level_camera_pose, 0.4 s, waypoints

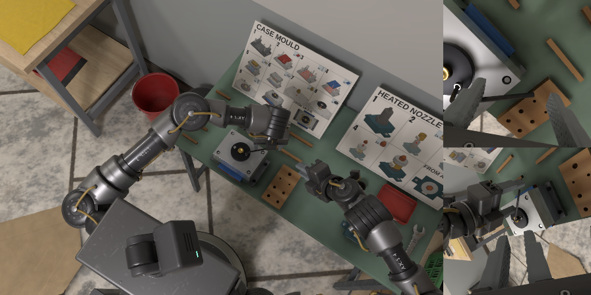R 216 1050 339, -40 71 58, 40 71 -58, 18. L 136 1201 473, -1 100 -1, 100 1 -2, 72. Base. Camera 1347, -2 93 37, 100 2 0
R554762335460571558540571442018 L534800368499600499600501498072 B500500500

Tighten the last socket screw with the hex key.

L526800355500600500600500505072
